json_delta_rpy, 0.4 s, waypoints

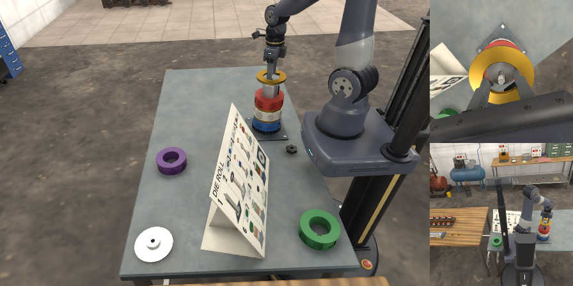R 258 -249 278, 0 1 -100, -44 -90 -1, 45. Base. Camera 495 778 815, 0 -76 -65, -100 3 -4

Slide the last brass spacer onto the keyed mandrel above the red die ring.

{"arm": {"position": {"x": -0.2, "y": -0.7, "z": -21.7}, "rotation": {"roll": 0.0, "pitch": 0.0, "yaw": -0.5}, "grip": 0.60}, "base": {"forward": -0.1, "left": 0.2, "turn_left": 0.0}}
